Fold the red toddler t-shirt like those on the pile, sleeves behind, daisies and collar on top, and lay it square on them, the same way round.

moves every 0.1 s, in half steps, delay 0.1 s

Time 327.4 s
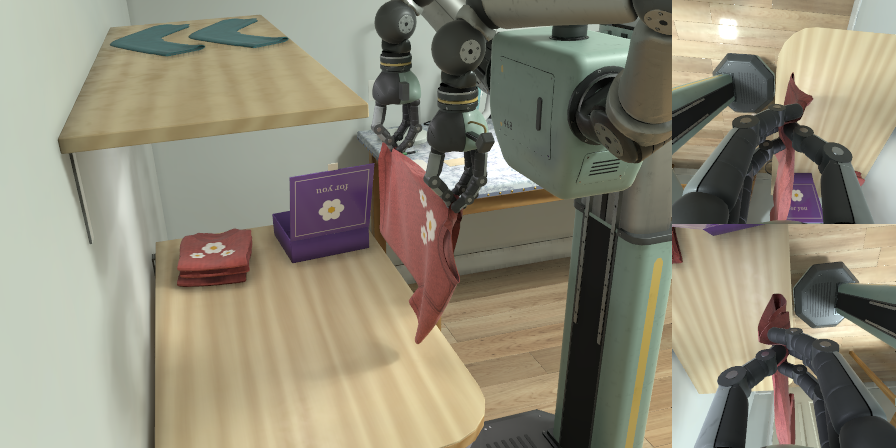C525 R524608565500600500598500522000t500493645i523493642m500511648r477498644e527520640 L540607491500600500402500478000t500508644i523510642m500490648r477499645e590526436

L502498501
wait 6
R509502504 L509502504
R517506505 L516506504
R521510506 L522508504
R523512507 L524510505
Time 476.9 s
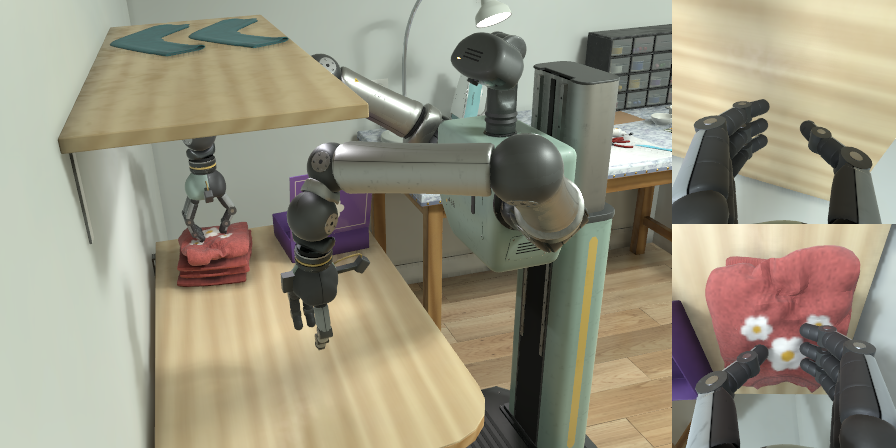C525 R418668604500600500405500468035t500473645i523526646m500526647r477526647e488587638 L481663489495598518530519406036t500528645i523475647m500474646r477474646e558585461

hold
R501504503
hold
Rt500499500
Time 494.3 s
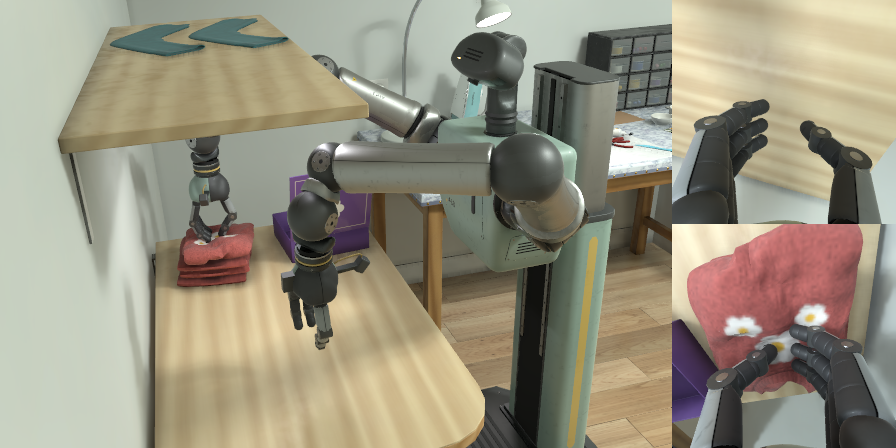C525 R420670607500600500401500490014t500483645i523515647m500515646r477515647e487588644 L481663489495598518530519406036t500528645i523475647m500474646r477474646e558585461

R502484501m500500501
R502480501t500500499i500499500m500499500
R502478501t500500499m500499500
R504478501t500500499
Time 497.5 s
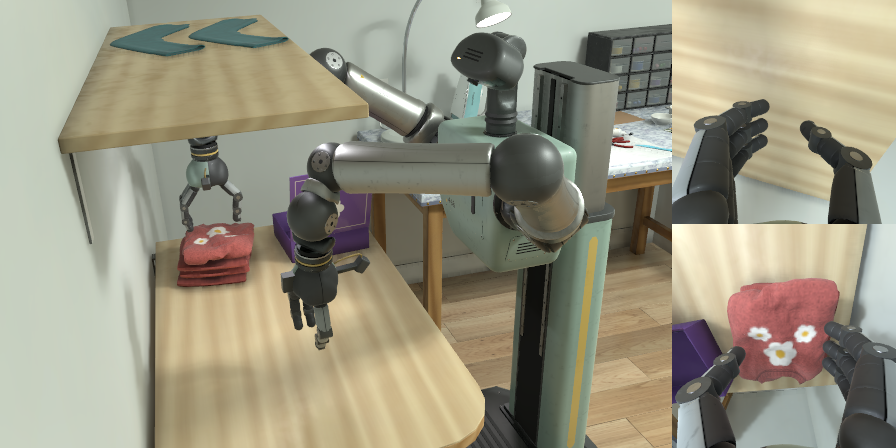C525 R421658598499600500402500479089t500446645i523552647m500552647r477553647e491583633 L481663489495598518530519406036t500528645i523475647m500474646r477474646e558585461

hold
hold
R506500491498498499500t500496500i500504500m500504500r500503500 Lt500503500i500496500m500497501r500497501
R510500480t500493500i500507500m500507500r500506500 Lt500507500i500492500m500493501r500493501
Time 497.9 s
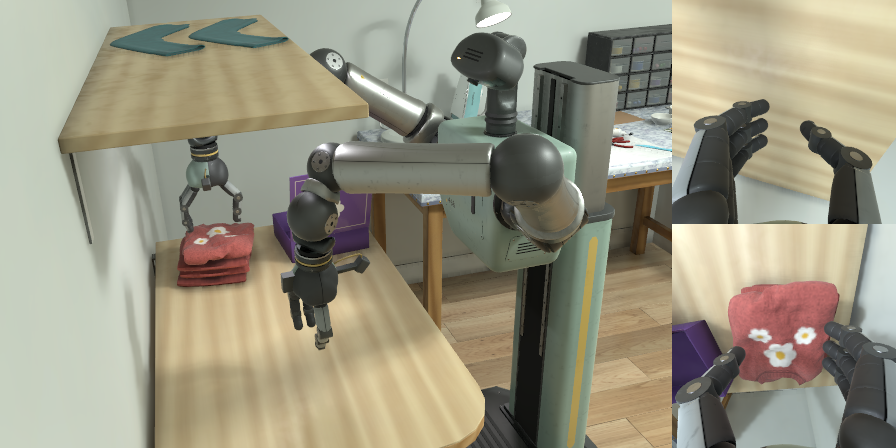C525 R422658597500600500402500478089t500446645i523552647m500552647r477553647e491583632 L481663489495598518530519406036t500528645i523475647m500474646r477474646e558585461

R514500471500496500500t500490500i500510500m500510500r500510500 Lt500510500i500489500m500490500r500490500
R514498465500494500500 Lt500512500i500488500m500488500r500489500
R515500461500494500500 Lt500513500i500488500m500488500r500488500
R518500460500496500500 Lt500513500i500488500m500488500r500488500
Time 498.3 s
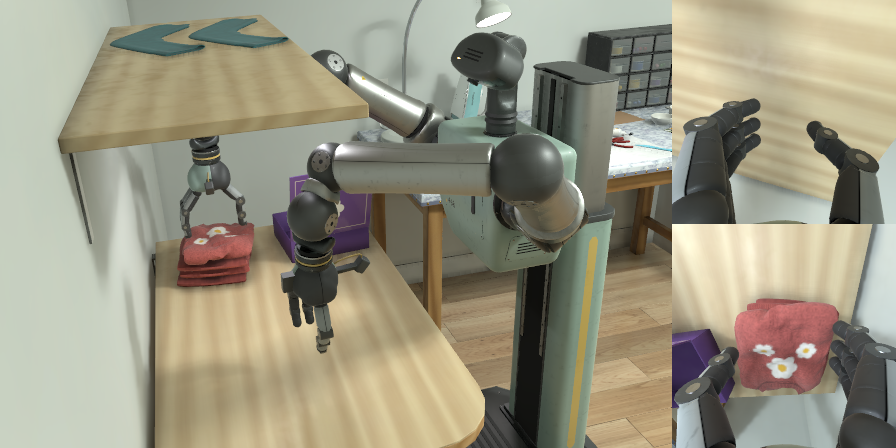C525 R424658590500600500403500475107t500437645i523562647m500562647r477562647e491583629 L481663489495598518530519406056t500537645i523464647m500464647r477464647e558585461

R519500458500494500500e505500470 Lt500513500i500488500m500488500r500488500
R519500456500492500500 Lt500513500i500488500m500488500r500488500
R519500456500494500500 Lt500513500i500488500m500488500r500488500
R519500456500494500500 Lt500514500i500488500m500488500r500488500
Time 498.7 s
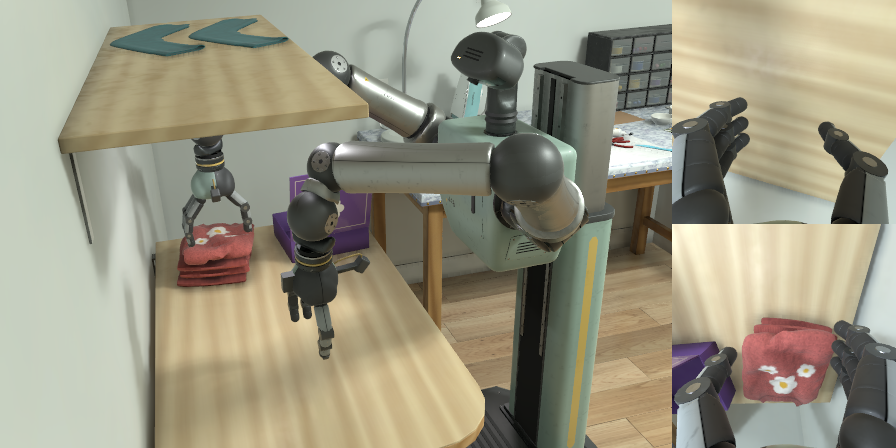C525 R428658580500600501405500470109t500436645i523563647m500563647r477563647e492583623 L481663489495598518530519406084t500551645i523450647m500450647r477450647e558585461

R521502457500492500500 Li500489499m500489499r500489499
R526502456500490500500 Lt500508499
R530502456500490500500
R533504455498488499500 Lr500498500
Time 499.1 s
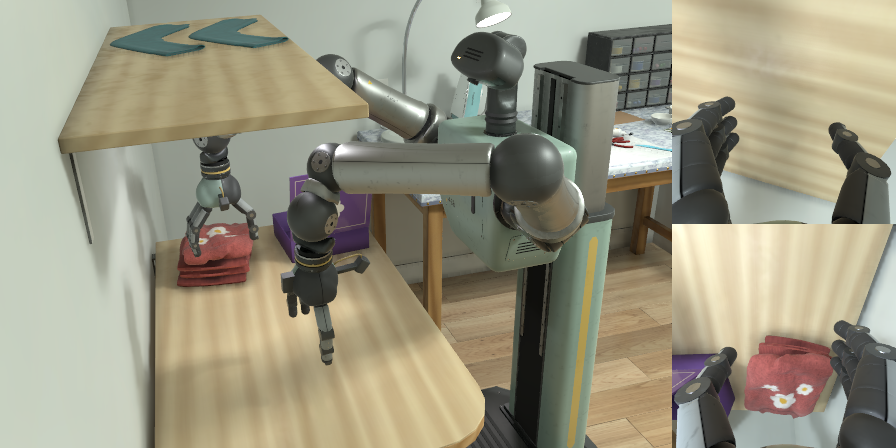C525 R432659570500600501407500464109t500436645i523563647m500563647r477563647e494584617 L481663489495598518530519406107t500562645i523438647m500438647r477438646e558585461

R537506454498486499500
R538508457499486502500
R540506458499486502500e510496485 Lt500501500
R542506463500486500500e510494485
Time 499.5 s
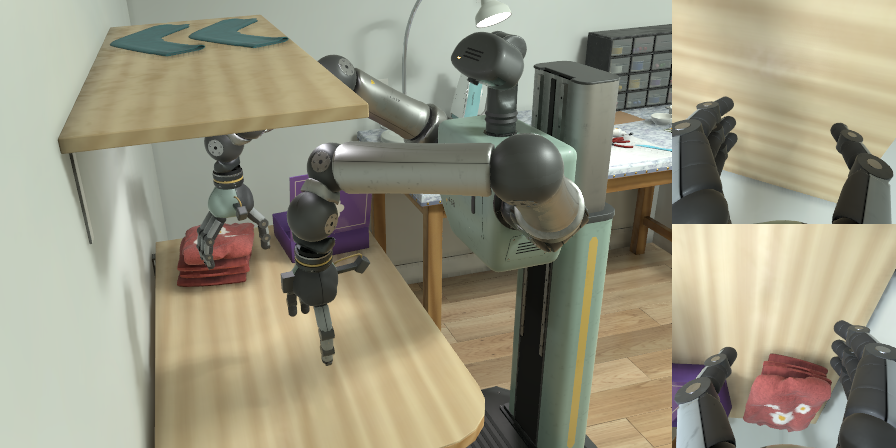C525 R440660559500600500411500455109t500435645i523563647m500563647r477563647e495583613 L481663489495598518530519406109t500564645i523437646m500437646r477437646e558585461

R541506471500486500500e506496491
R540504479498488499500e502496501
R543504489498486499500
R547504495500486500500
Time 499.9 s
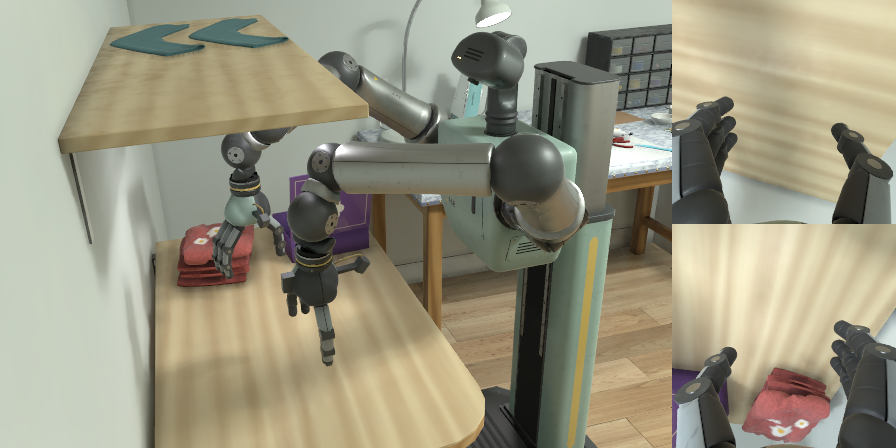C525 R449661553500600500416500446109t500435645i523563647m500563647r477563647e497581613 L481663489495598518530519406110t500565645i523437646m500437646r477437647e558585461

R555504498501486498500
R560504500501484498500
R564506501500482500500
R567504505500484500500
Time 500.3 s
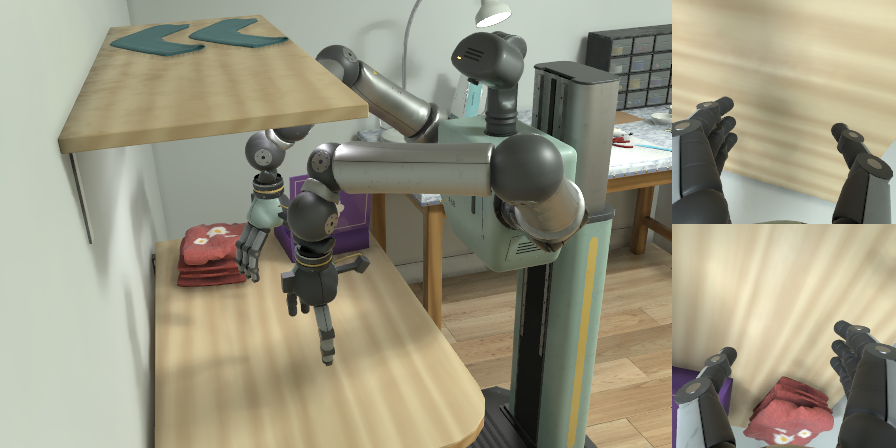C525 R461663552500600501423500436109t500435645i523563647m500563647r477563647e497579618 L481663489495598518530519406110t500565645i523437646m500437646r477437647e558585461

R567504505500484500500e505488521
R565504504501484498500e506488517
R560504506501486498500
R552502505498488499500
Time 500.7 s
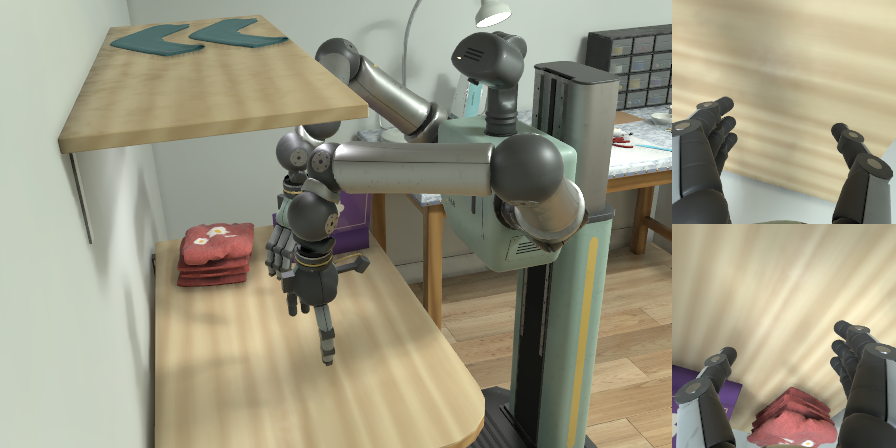C525 R476663552500600501432500427109t500435645i523563647m500563647r477563647e498576623 L481663489495598518530519406110t500565645i523437646m500437646r477437647e558585461

R539502505498492499500
R528500505501494498500
R516500502
hold
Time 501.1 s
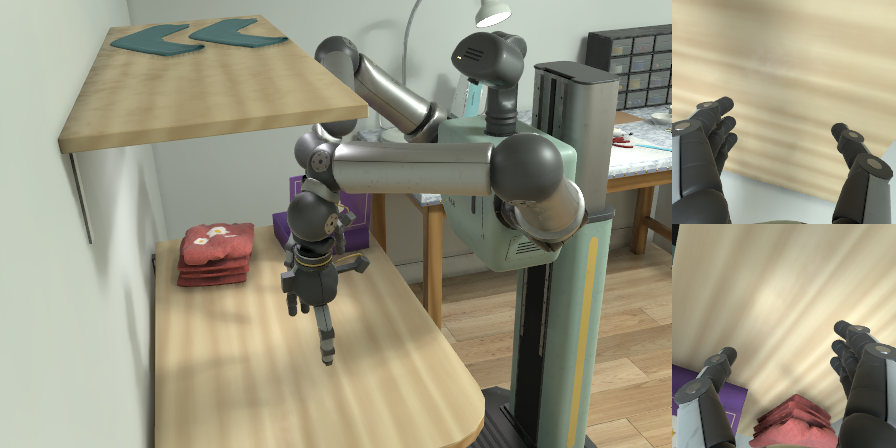C525 R483664553500600500436500423109t500435645i523563647m500563647r477563647e497576626 L481663489495598518530519406110t500565645i523437646m500437646r477437647e558585461

hold
hold
hold
hold
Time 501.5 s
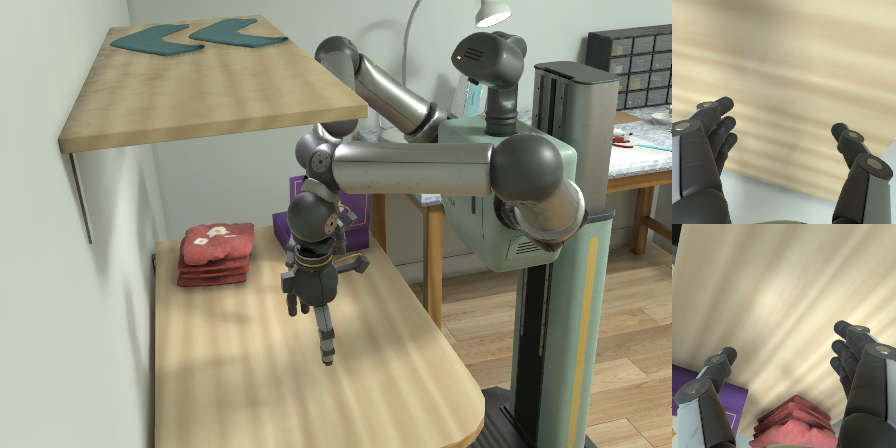C525 R483664553500600500436500423109t500435645i523563647m500563647r477563647e498576626 L481663489495598518530519406110t500565645i523437646m500437646r477437647e558585461

R501498503
hold
hold
hold
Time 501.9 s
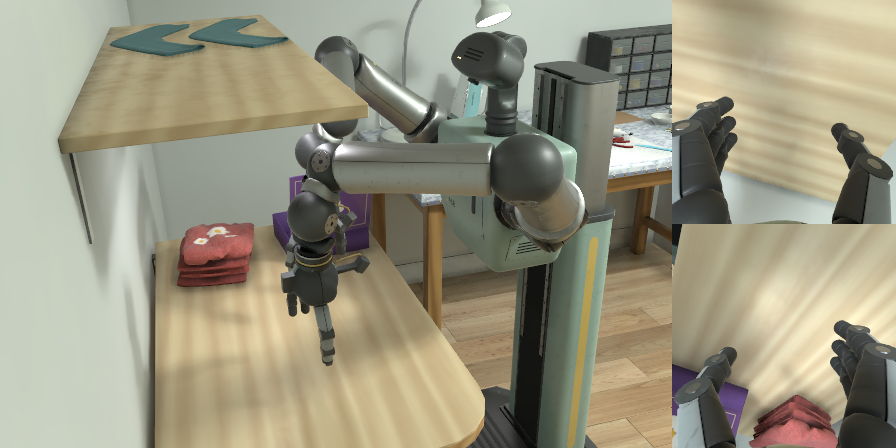C525 R483664553500600500436500423109t500435645i523563647m500563647r477563647e497576626 L481663489495598518530519406110t500565645i523437646m500437646r477437647e558585461

done
